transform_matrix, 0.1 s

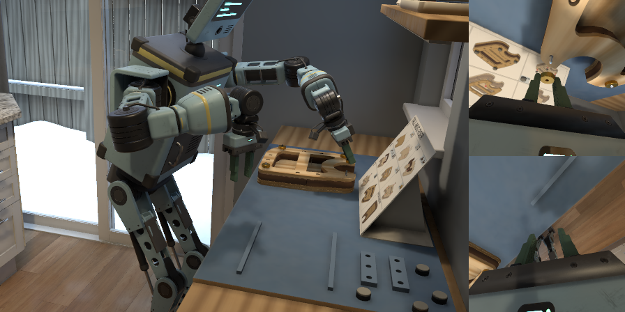R 406 -324 156, 0 0 -100, -37 -93 0, 44. L 642 64 129, 44 20 -87, -41 91 -1, 25. Base. Camera 844 -1481 638, -35 88 -33, 92 39 5
right matrix: 0.927 -0.375 -0.004 0.406 -0.375 -0.927 0.003 -0.324 -0.005 -0.002 -1.000 0.156; gripper: 0.044
left matrix: -0.794 -0.414 0.444 0.642 -0.365 0.910 0.197 0.064 -0.486 -0.006 -0.874 0.129; gripper: 0.025
base: 0.000 0.000 0.000

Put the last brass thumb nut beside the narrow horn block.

left matrix: -0.794 -0.414 0.444 0.635 -0.365 0.910 0.197 0.062 -0.486 -0.005 -0.874 0.115; gripper: 0.000
